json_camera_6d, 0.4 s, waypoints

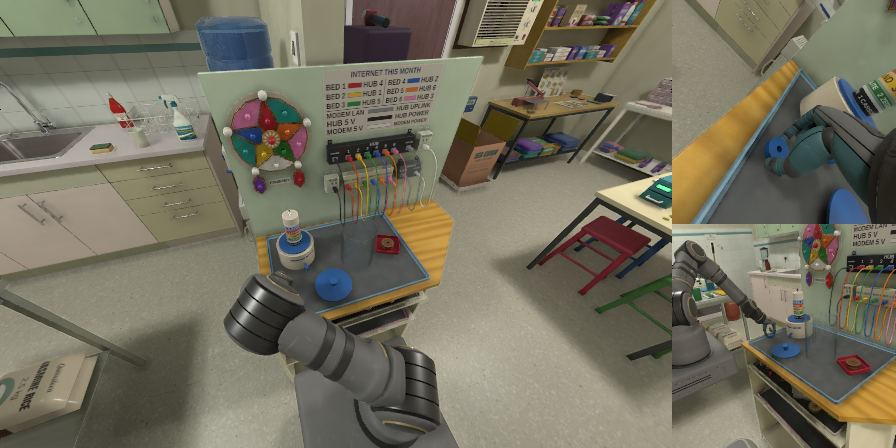R -197 238 826, 0 72 69, -25 -67 70, 15, tips 13 19 104, 13 57 105, 5 37 56. Base. Head -18 44. Camera 766, 0 -72 -69
{"arm": {"position": [-0.197, 0.238, 0.826], "rotation": [-0.968, 0.175, -0.183, -0.253, -0.670, 0.698], "gripper": 0.015, "thumb": [0.013, 0.019, 0.104], "index": [0.013, 0.057, 0.105], "middle": [0.005, 0.037, 0.056]}, "base": [0.000, 0.000, 0.000], "head": [-0.315, 0.768]}

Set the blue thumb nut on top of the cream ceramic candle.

{"arm": {"position": [-0.195, 0.186, 0.788], "rotation": [-0.908, 0.289, -0.302, -0.418, -0.624, 0.660], "gripper": 0.000, "thumb": [0.014, 0.032, 0.102], "index": [0.014, 0.045, 0.102], "middle": [0.005, 0.038, 0.053]}, "base": [0.000, 0.000, 0.000], "head": [-0.313, 0.768]}
